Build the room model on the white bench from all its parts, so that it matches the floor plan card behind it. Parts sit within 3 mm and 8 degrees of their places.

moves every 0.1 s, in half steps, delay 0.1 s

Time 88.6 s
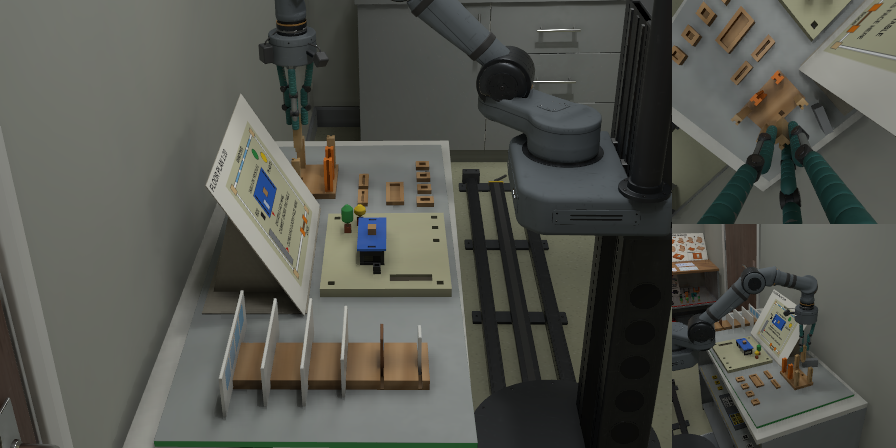C529 R470691722499600500489500401021e527611704

R513474405498528499500e520476455
R517484386498536499500e521478451
R519492377498544499500
R519498373498550499500
R521500371498552499500
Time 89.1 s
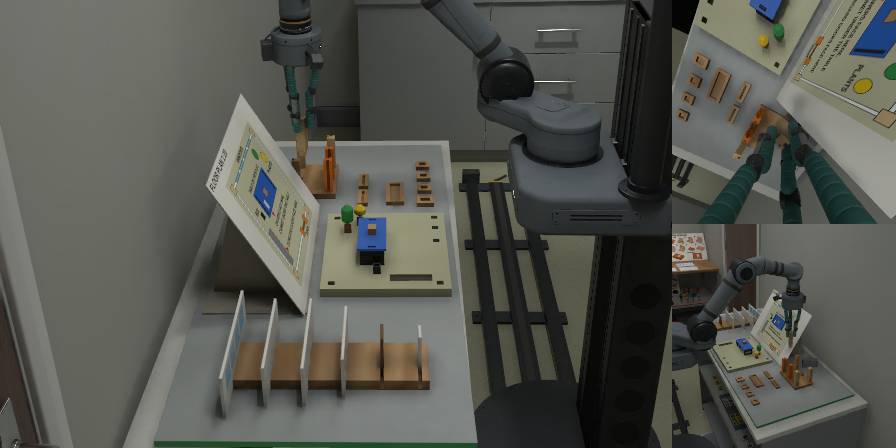C529 R474686694499600500457500410021e533604690

R521500371498554499500
R521500371498556499500
R518500371498558499500
R519502373500556500500
R519502373500556500500
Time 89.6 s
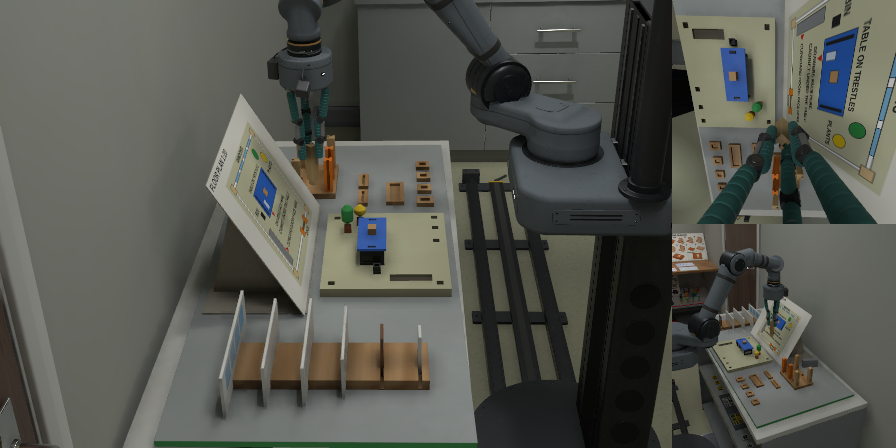C529 R479686659500600500418500443021e534601673

R519506377497552500500e493512442
R518514384497546500500
R518524399498540499500
R512532410500534500500
R510540426499528502500
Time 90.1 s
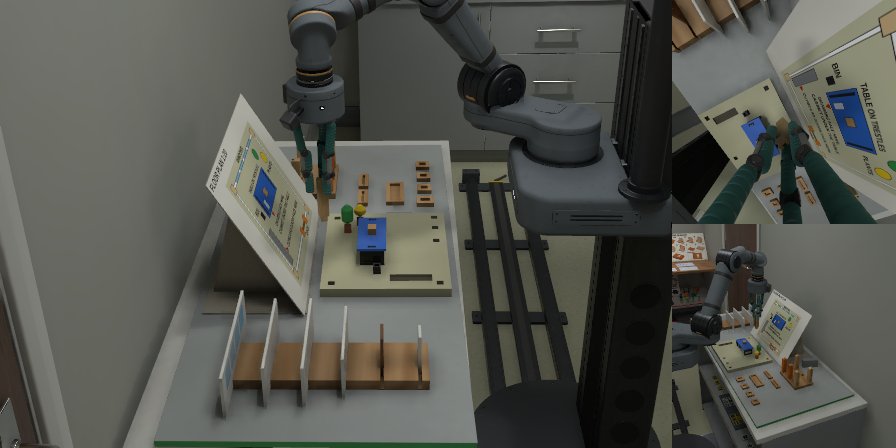C529 R484689630500600500402501480021e532604660

R510546440499524502500
R506556458497520500500
R503564470497518500500
R502558484497512500500
R501546496499506502500
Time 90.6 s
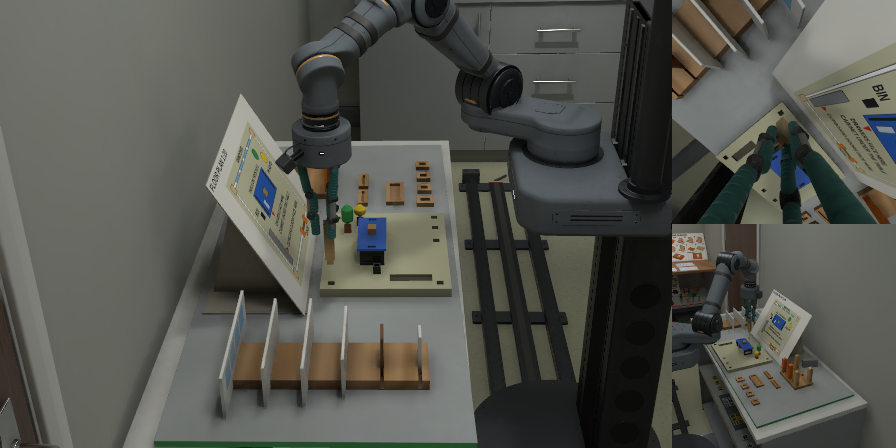C529 R486705614501600500400501503021e528611648

R500526500
hold
hold
hold
hold
R499500502
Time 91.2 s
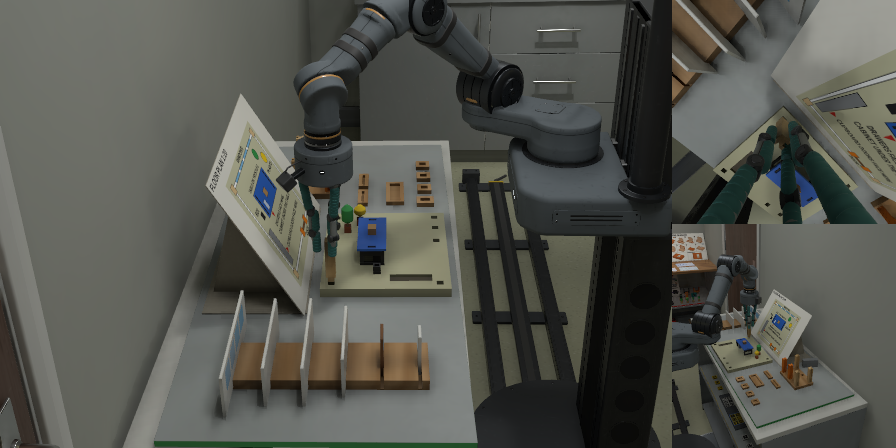C529 R486710614500600500400500505021e528612648

hold
R499500502
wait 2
R502502501500502500500
R502506501
R500510500
R498510499
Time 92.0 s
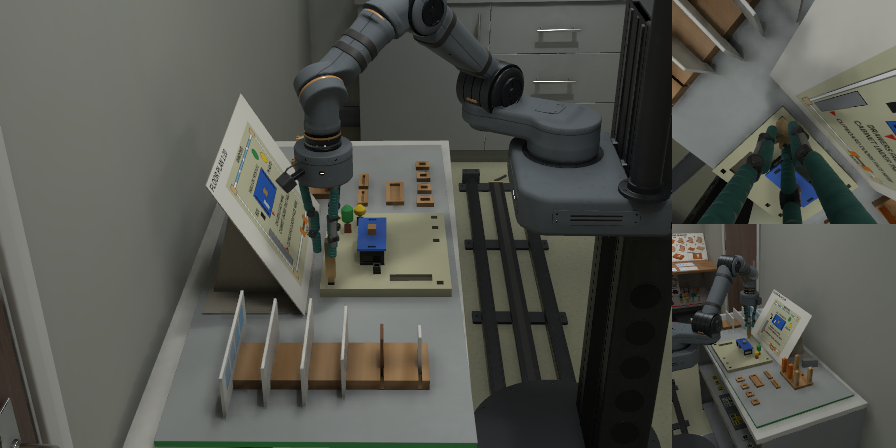C529 R486710615500600500400500506021e528612648

R501510498
R500512500
R500512500
R500512500
R500510500
